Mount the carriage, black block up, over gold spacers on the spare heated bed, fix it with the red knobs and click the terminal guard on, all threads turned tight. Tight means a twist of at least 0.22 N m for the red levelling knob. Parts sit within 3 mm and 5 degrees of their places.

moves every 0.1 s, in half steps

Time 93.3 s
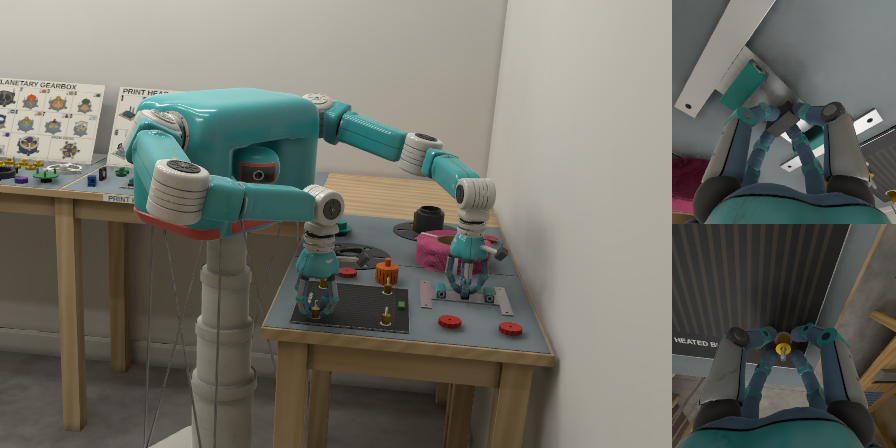C516 R501643605500600500435500424027t500480623i520500623m500520623r480500623e440576568 L583641644500600500490500401030t500521623i515500622m500478622r490500622e560582714

L498478500
L500464502
L500454502
L500450500t500475485i466500474m501533478r532500473
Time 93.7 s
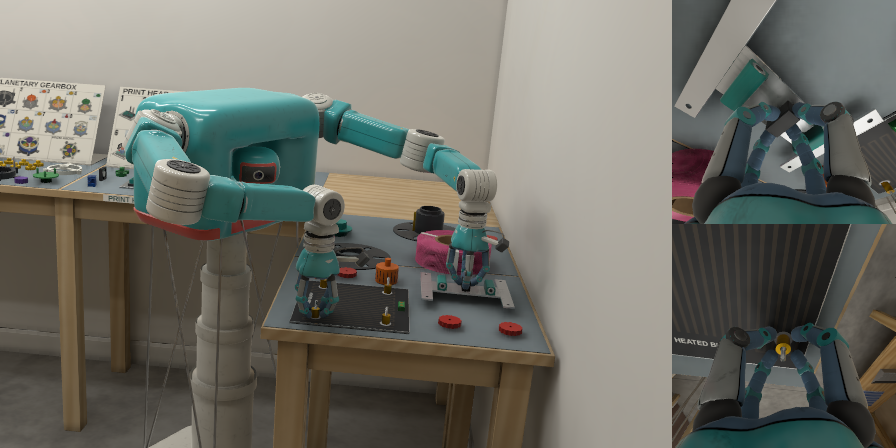C516 R501643605500600500435500424027t500480623i520500623m500520623r480500623e440576568 L583635644500600499490499401030t500521623i515500622m500478622r490500622e561578714

L498456500t500472483i463500469m501537474r535500468
L498472502t500470479i460500464m501539469r538500463
Lm501539469
L498496502t500470480
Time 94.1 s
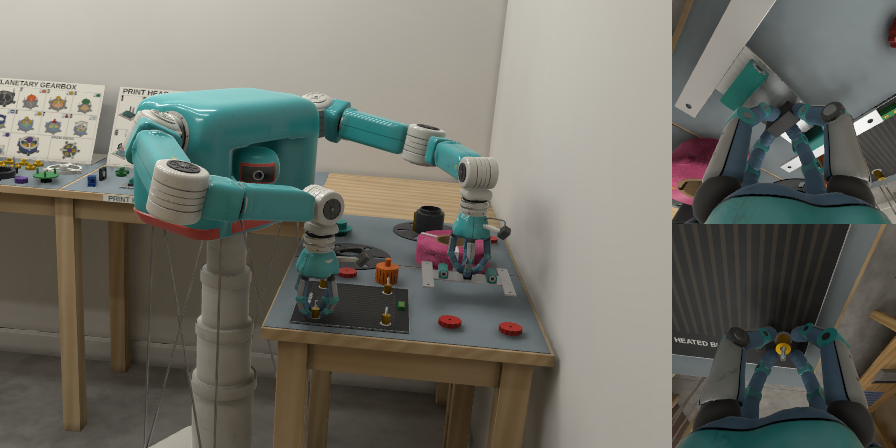C516 R501643605500600500435500424027t500480623i520500623m500520623r480500623e440576568 L583630644500600500490500401029t500521622i515500622m500479622r490500622e562576715

Lm501539469
R498496500 L496494499
R498488500498496498500 L490488498500508500500
R498476500497490495500 L479480494500518500500
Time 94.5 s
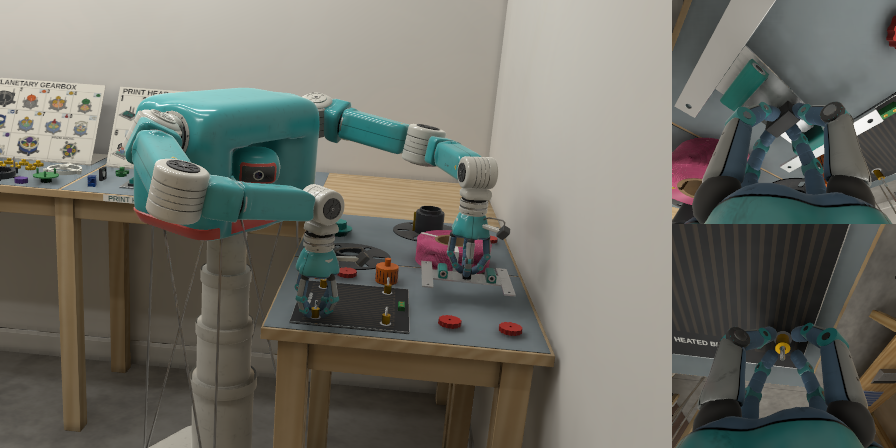C516 R501643605500600500435500424027t500480623i520500623m500520623r480500623e440576568 L582630644500600500489500401029t500521622i515500622m500478622r490500622e562575714

R494456499495480495500 L458472487500534500500
R492440499493474495500 L436466481500548500500
R488432496493470493500 L419470474500558500500
R484430489491466492500 L410478471500564500500
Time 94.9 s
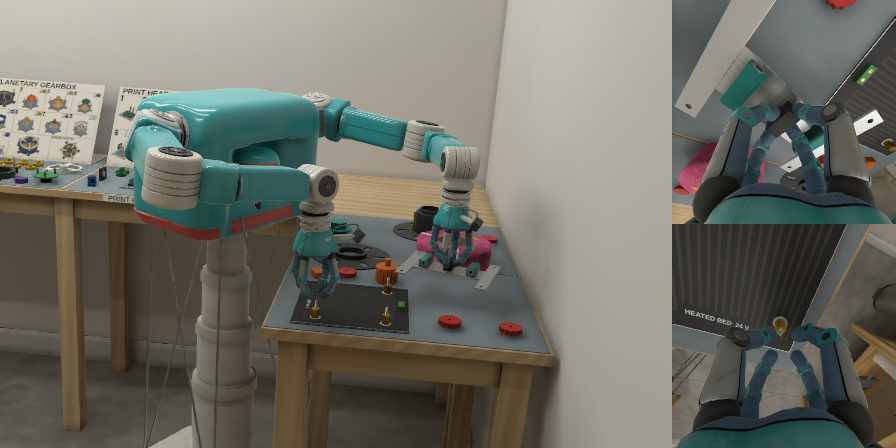C516 R500631604505600496451499413027t500480623i520500623m500520623r480500623e437569566 L569624640500600500456500410029t500521622i515500622m500478622r490500622e561573712

R478430484489466492500e467452490 L404484470500566500500
R473432481489466492500e457454491 L404488470500566500500
R467440476489466494500e451460492 L404492470500564500500
R463448469488466496500 L404498470500564500500
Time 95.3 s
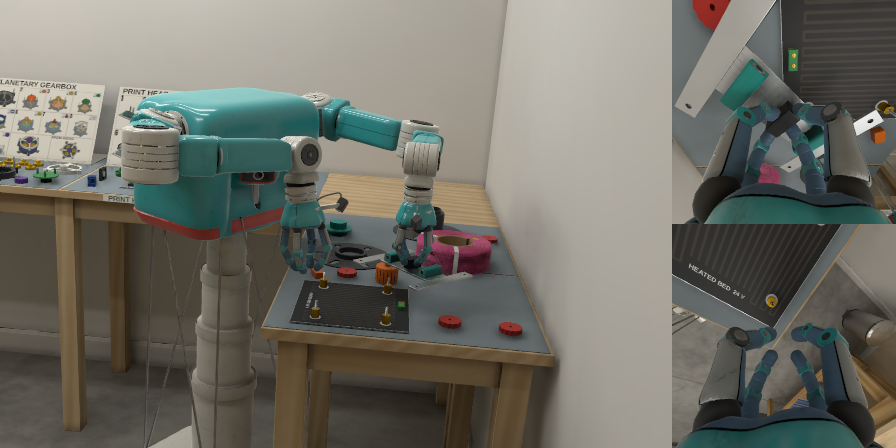C516 R495617600513599490475493403027t500480623i520500623m500520623r480500623e428559564 L548623633500600500418500443029t500521622i515500622m500479622r490500622e556572706

R455454464487468496500 L404500468500566502500
R450464461487468496500 L406506470500564502500
R452478461487468496500 L415510474500560500500
R456492462488472496500 L425516475500554500500i461500465m501539469
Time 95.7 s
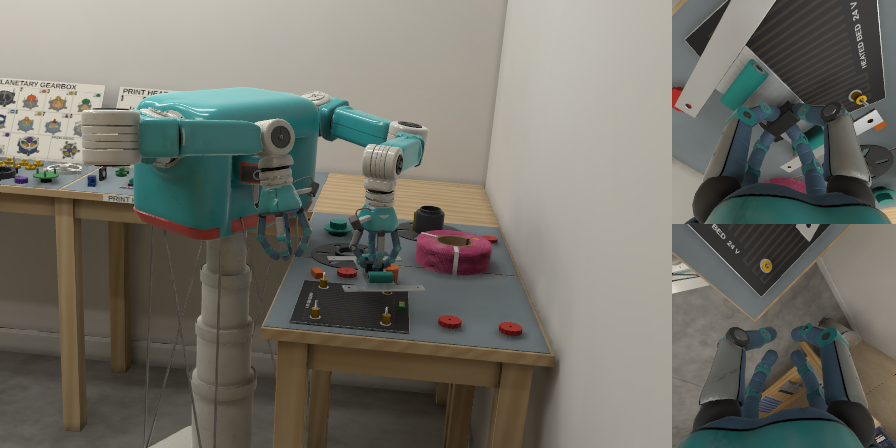C516 R485610591519597484499484401027t500480623i520500623m500520623r480500623e412554564 L528625627500600500401500488029t500521622i515500622m500479622r490500622e548572697

R468500472490480498500 L446516483500540500500m501539469
R478504484494486499500 L469512491500524500500m501539469r537500464
R491502494 L488504498498510502500m501539469
L496498499498504502500m501539469
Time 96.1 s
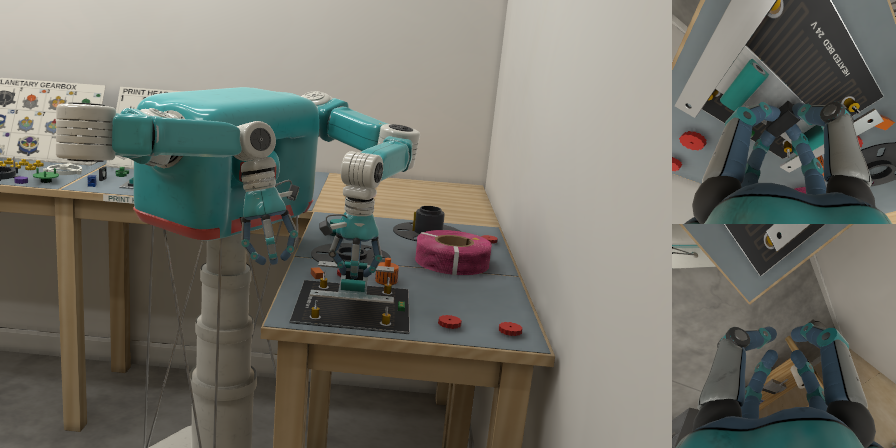C516 R480610587522596482510480403027t500480623i520500623m500520623r480500623e403553565 L520628624500600500400500509029t500521622i515500622m500479622r490500622e544574693

Lm502539469
L500496502m502539469
Lm502539469
Lm502539469
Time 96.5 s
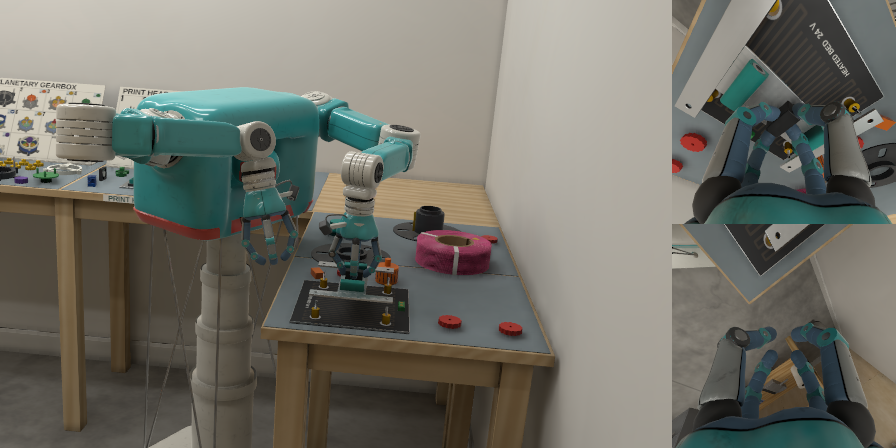C516 R480610587522596482510480403027t500480623i520500623m500520623r480500623e403553565 L520628624499600500400500509029t500521622i515500622m500479622r490500622e544574693

Lm502539469
Lm502539469
R500498502 Lm502539469
L500496502m502539469
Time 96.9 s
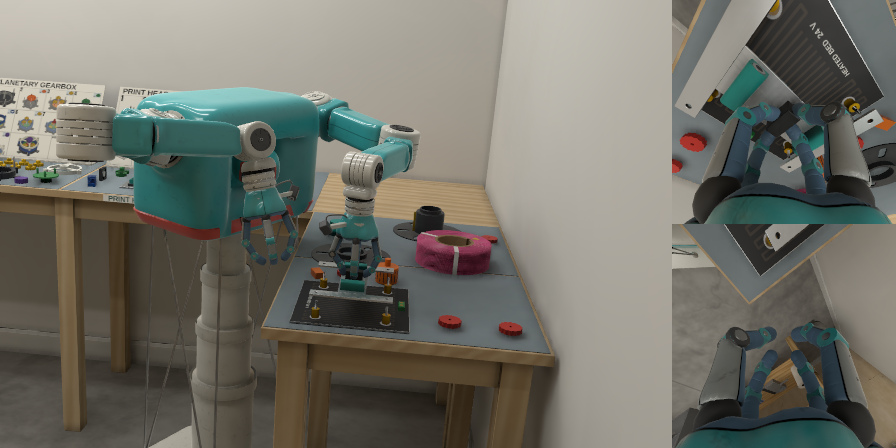C516 R480610587522596482510480403027t500480623i520500623m500520623r480500623e404553565 L520628624499600500400500509029t500521622i515500622m500479622r490500622e544574693

L500496502500500498500m502539468
Lm502539468
Lm502539469
L498498502m502539469
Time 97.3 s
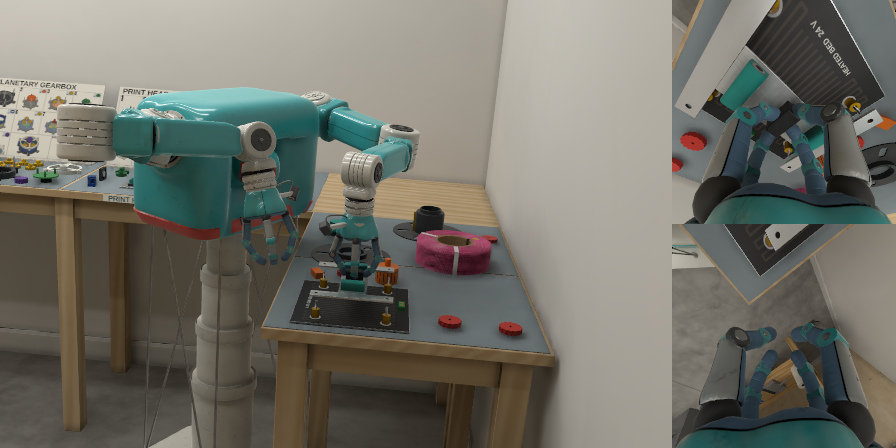C516 R481610587522596482510480403027t500480623i520500623m500520623r480500623e404553565 L521628624500600500400500509029t500521622i515500622m500479622r490500622e544574693

L500502502i461499465m502539469
L499506504498500500500i461499465m502539469r537499464
L499510504i461499465m502539469r537499464
L499512504m502539469r537499464
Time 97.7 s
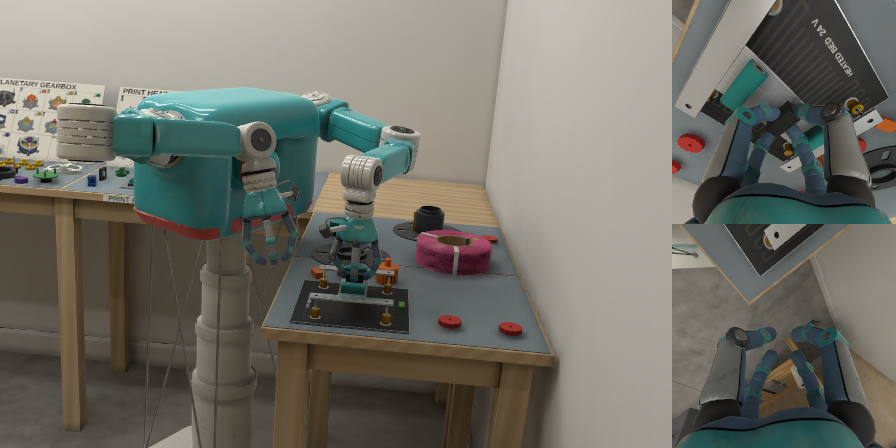C516 R481610587522596482510480403027t500480623i520500623m500520623r480500623e404553565 L521630625500600499400500509029t500521622i515500622m500479622r490500622e545575694

L500510502m502539469r537499464
L498508500m502539469r537499464
L498504500m502539469r537499464
L498502502m502539469r537499464
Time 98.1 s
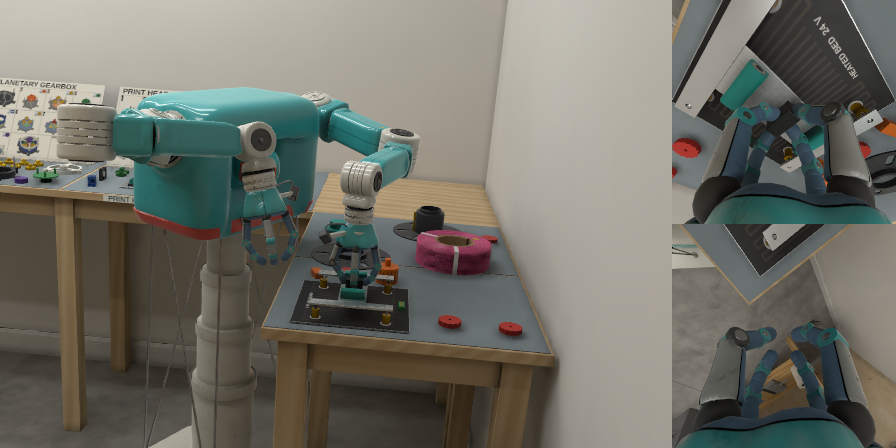C516 R481610587522596482510480403027t500480623i520500623m500520623r480500623e404553565 L521633625500600499400500509029t500521622i515500622m500479622r490500622e544576694

Lm502539469r537499464
Lm502539469r537499464
Lm502539469r537499464
Li461499465m502539468r537499464
Li461499465m502539468r537499464
L500498502i461499465m502539468r537499464
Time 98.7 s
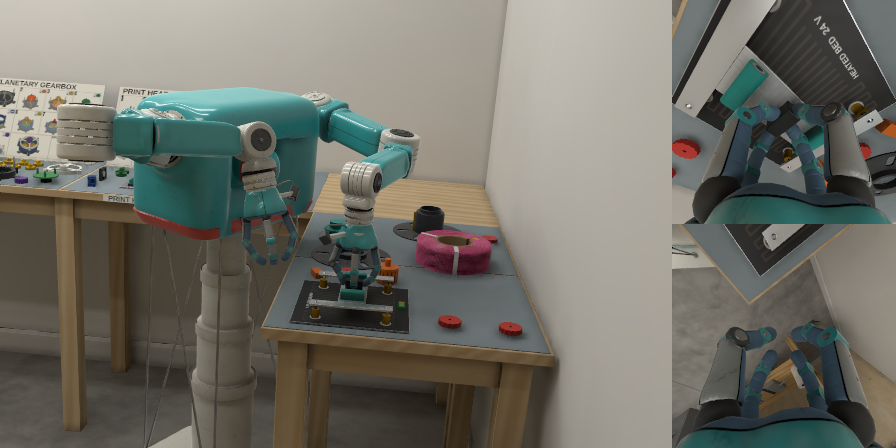C516 R481610587522596482510480403027t500480623i520500623m500520623r480500623e404553565 L521633625500600499400500509029t500521622i515500622m500479622r490500622e544577694

L500502502i461499465m502539468r537499464
L498506502i461499465m502539468r537499464
L498504500i461499465m503539468r537499464
L498502500i461499465m503539468r537499464
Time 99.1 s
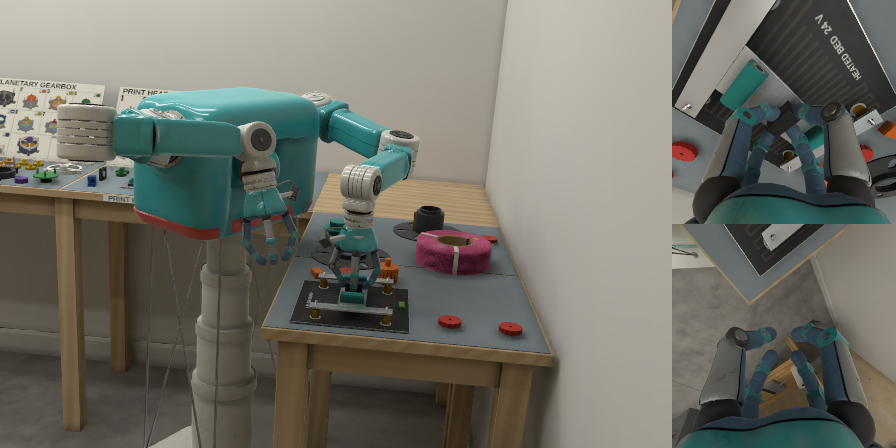C516 R481610587522596482510480403027t500480623i520500623m500520623r480500623e404553565 L521635625500600499400500509029t500521622i515500622m500479622r490500622e544578694

L500502502t500484492i476499486m502523488r522499485
L500502502t500501500i499500500m500501500r501500500
Lt500501500i501500500m500499500r499500500
L498498500t500502500i502500500m500498500r498500500
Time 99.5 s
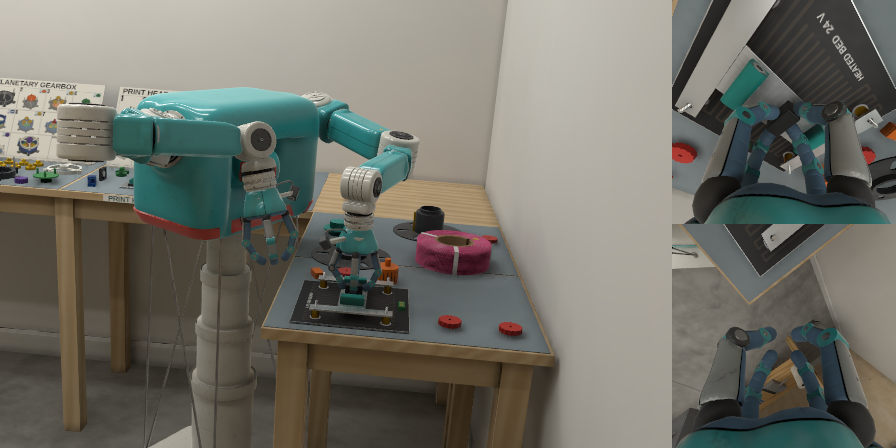C516 R480610587522596482510480403027t500480623i520500623m500520623r480500623e404553565 L521636625500600499400501509033t500523623i517500623m500477623r488500623e544578694

Lt500503499i503500499m500497499r497500499
Lt500507500i511500500m500493500r489500500
Li511500500m500493500r482500499
Lt500503501m500496501r486500500
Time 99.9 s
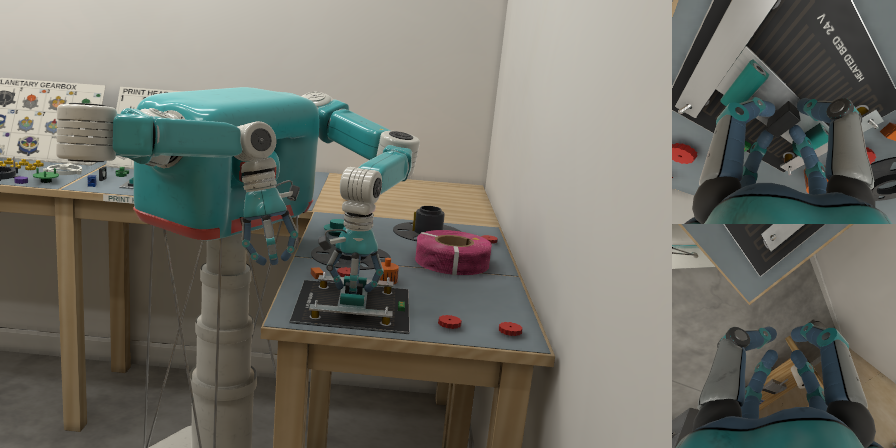C516 R480610587522596482510480403027t500480623i520500623m500520623r480500623e404553565 L521636625500600499400501509045t500529623i524500623m500471622r479500623e544578694

Lt500499500m500500501r492500500
R501496506500498500500t500492500i508500500m500508500r491500500 L500492502
R505494517500496500500t500484500i517500500m500516500r483500500 L500482502t500499500
R514492539502490502500t500484500i516500500m500516500r483500500 L501468506498500500500e509492506
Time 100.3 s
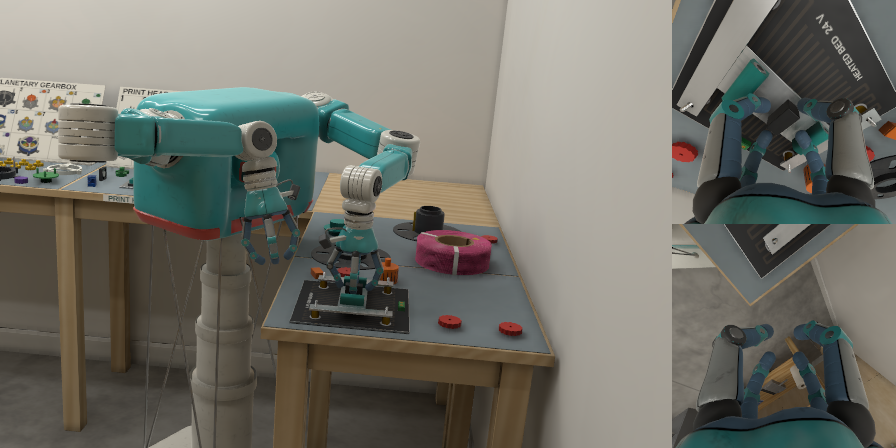C516 R481610588522596483511480403035t500475624i523500623m500524623r477500623e405553564 L521635625500600499400500509045t500529623i528500623m500471623r471500623e544577694

R522492563501484504500 L506452513496498497500e518486513
R529492582503480505500 L519448532493494495500t500509500i509500500m500491500r491500500
R533494593504478503500r498500500e587504502 L535452555488490490500
R535498595504476501500i501500500e590502509 L547466573486486487500m500493500
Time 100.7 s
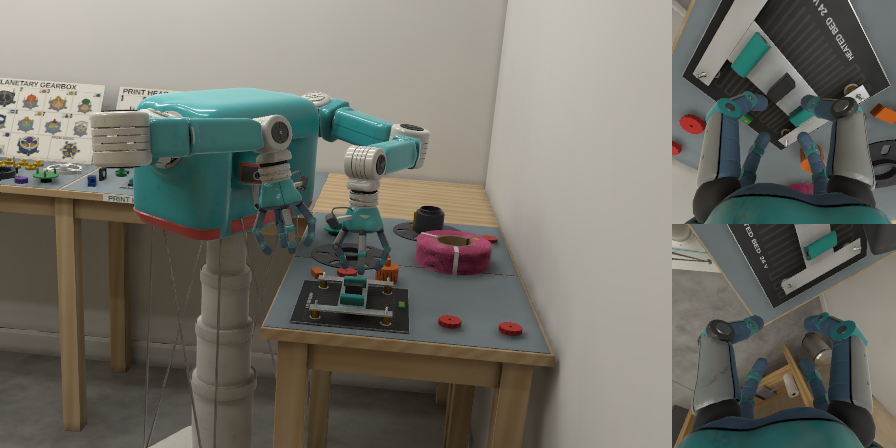C516 R487609604522597488525483405062t500462624i537500623m500537623r462500623e420554564 L525625631505600493400505505056t500535623i534500623m500465623r466500623e553573701

R534502597504476501500 L554476586482484487500
R533504595504476499500 L556486591482484489500
R533508595505476497500 L557488595482484489500i501500500
R533510595503476494500 L557490593484484487500
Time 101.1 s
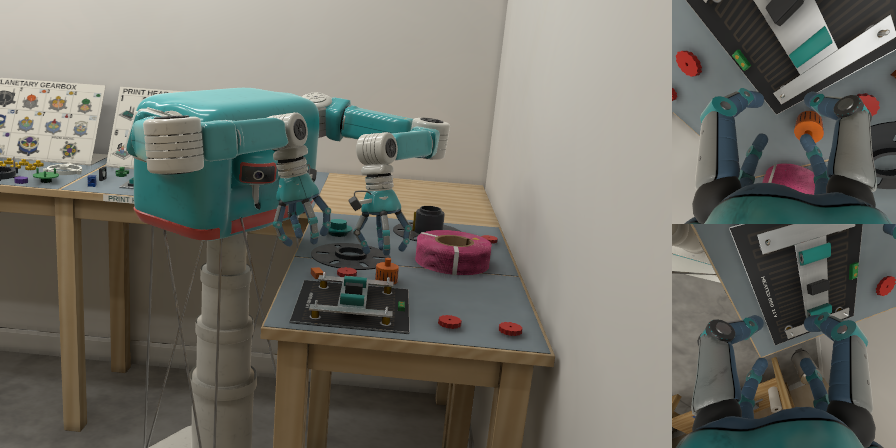C516 R494610623524597494541485410062t500462624i537500623m500538623r462500623e441557568 L537622648514597482401513493061t500537623i537500623m500463623r463500623e567572723

R533512595503476492500 L557490593484484489500
R533516593504476488500 L557492593486484489500
R531520592504476487500 L557494593488484490500
R529526590502476486500 L558494591489484492500
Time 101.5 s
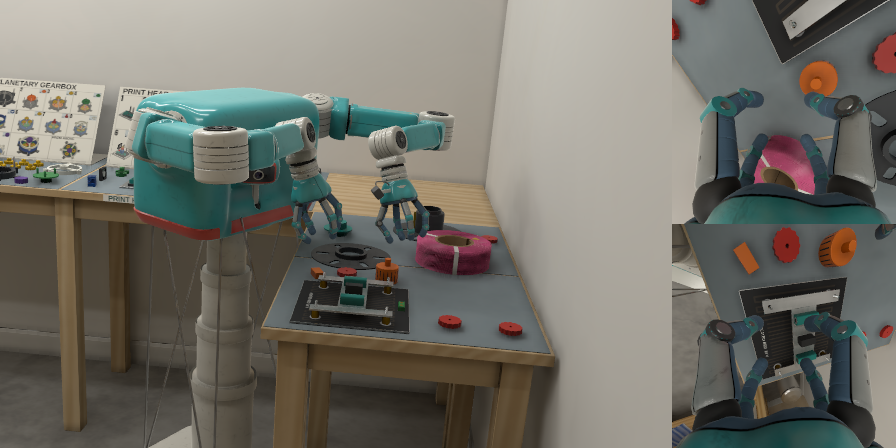C516 R503615646532595503557483420062t500462624i537500623m500538623r462500623e459562578 L552620670526592472405520477061t500537623i538500623m500463623r463500623e573571749

R530534586501476484500 L560494591491484494500
R527542578501478482500 L559494593491484494500
R520550564501480484500 L557494593493484493500
R512548547500484486500 L558496591497482493500
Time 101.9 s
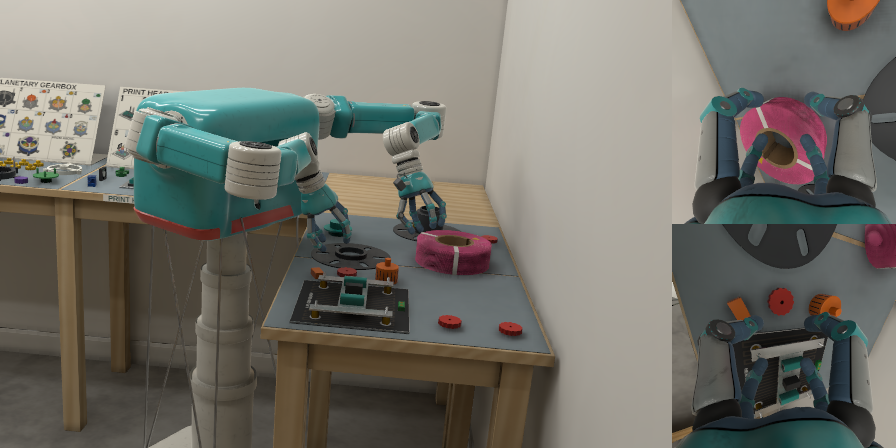C516 R510624663542591509567476430062t500462624i537500623m500538623r462500623e471571588 L566619690534589469409522464061t500537623i538500623m500463623r463500623e570568776

R508534526500488490500 L558496589499482496500
R504520511501494494500 L558496589498484498500
L560496591501484496500
R498500502 L559496593503482496500
